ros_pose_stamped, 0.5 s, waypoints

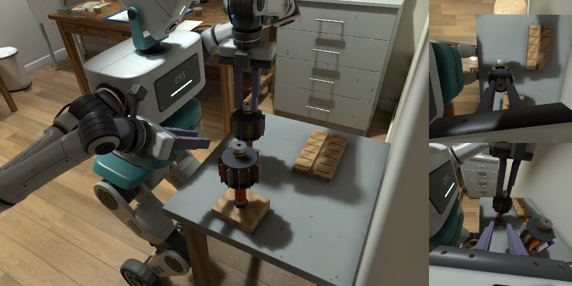R 305 -157 183, 21 81 -54, 97 -25 1, 36. L 350 13 196, 0 0 -100, 99 16 0, 29. Base. Camera 686 -653 652, -44 65 -61, 86 51 -7
right_pose: {position: {x: 0.3049, y: -0.1572, z: 0.1828}, orientation: {x: -0.693, y: -0.540, z: -0.379, w: 0.291}}
right_gripper: {position: 0.0355}
left_pose: {position: {x: 0.3498, y: 0.0131, z: 0.1957}, orientation: {x: -0.647, y: -0.763, z: 0.001, w: 0.001}}
left_gripper: {position: 0.0289}
base: {forward: 0.0000, left: 0.0000, turn_left: 0.000}

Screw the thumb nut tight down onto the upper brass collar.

right_pose: {position: {x: 0.3051, y: -0.1570, z: 0.1826}, orientation: {x: -0.693, y: -0.540, z: -0.379, w: 0.291}}
left_pose: {position: {x: 0.3497, y: 0.0132, z: 0.1955}, orientation: {x: -0.644, y: -0.765, z: 0.001, w: 0.001}}
left_gripper: {position: 0.0419}
